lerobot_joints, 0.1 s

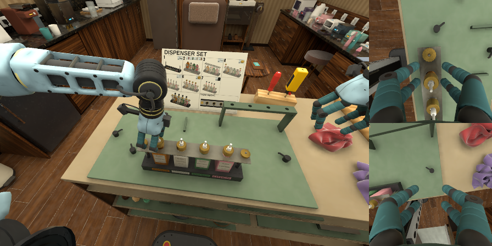R joints 133 68 -117 101 -73 101 -49, 441 -352 258, 0 0 -100, -16 -99 0, 43, tips 18 -30 131, 19 30 131, -19 30 131, -19 -30 131. L joints 119 41 -110 121 -75 87 71, 382 145 169, 2 15 -99, 100 -7 1, 41, tips 19 29 131, 19 -28 131, -19 -29 131, -19 29 131. Torso joints 698. Base. Camera 131 9 546, 66 9 -74, 13 -99 0
{"right_j1.pos": 133.4, "right_j2.pos": 68.2, "right_j3.pos": -116.6, "right_j4.pos": 101.3, "right_j5.pos": -72.5, "right_j6.pos": 101.0, "right_j7.pos": -49.4, "right_grip.pos": 39, "right_thumb_x.pos": 18.5, "right_thumb_y.pos": -29.6, "right_thumb_z.pos": 131.1, "right_index_x.pos": 18.6, "right_index_y.pos": 29.8, "right_index_z.pos": 131.0, "right_middle_x.pos": -18.6, "right_middle_y.pos": 29.7, "right_middle_z.pos": 131.0, "right_ring_x.pos": -18.6, "right_ring_y.pos": -29.9, "right_ring_z.pos": 131.1, "left_j1.pos": 118.6, "left_j2.pos": 40.9, "left_j3.pos": -109.6, "left_j4.pos": 121.3, "left_j5.pos": -74.9, "left_j6.pos": 87.5, "left_j7.pos": 71.4, "left_grip.pos": 37, "left_thumb_x.pos": 18.6, "left_thumb_y.pos": 29.0, "left_thumb_z.pos": 130.7, "left_index_x.pos": 18.6, "left_index_y.pos": -28.3, "left_index_z.pos": 131.2, "left_middle_x.pos": -18.6, "left_middle_y.pos": -28.8, "left_middle_z.pos": 130.9, "left_ring_x.pos": -18.6, "left_ring_y.pos": 28.9, "left_ring_z.pos": 131.0, "t1.pos": 697.9, "forward.pos": 0.0, "left.pos": 0.0, "turn_left.pos": 0.0}

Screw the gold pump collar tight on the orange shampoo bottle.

{"right_j1.pos": 133.3, "right_j2.pos": 68.2, "right_j3.pos": -116.6, "right_j4.pos": 101.4, "right_j5.pos": -72.6, "right_j6.pos": 100.8, "right_j7.pos": -49.3, "right_grip.pos": 39, "right_thumb_x.pos": 18.5, "right_thumb_y.pos": -29.8, "right_thumb_z.pos": 131.1, "right_index_x.pos": 18.6, "right_index_y.pos": 29.2, "right_index_z.pos": 131.0, "right_middle_x.pos": -18.6, "right_middle_y.pos": 29.9, "right_middle_z.pos": 131.0, "right_ring_x.pos": -18.6, "right_ring_y.pos": -30.1, "right_ring_z.pos": 131.1, "left_j1.pos": 119.9, "left_j2.pos": 40.0, "left_j3.pos": -111.7, "left_j4.pos": 119.1, "left_j5.pos": -69.0, "left_j6.pos": 86.9, "left_j7.pos": 103.0, "left_grip.pos": 37, "left_thumb_x.pos": 18.6, "left_thumb_y.pos": 29.0, "left_thumb_z.pos": 130.7, "left_index_x.pos": 18.6, "left_index_y.pos": -28.7, "left_index_z.pos": 130.9, "left_middle_x.pos": -18.6, "left_middle_y.pos": -28.8, "left_middle_z.pos": 130.8, "left_ring_x.pos": -18.6, "left_ring_y.pos": 29.1, "left_ring_z.pos": 130.9, "t1.pos": 698.8, "forward.pos": 0.0, "left.pos": 0.0, "turn_left.pos": 0.0}
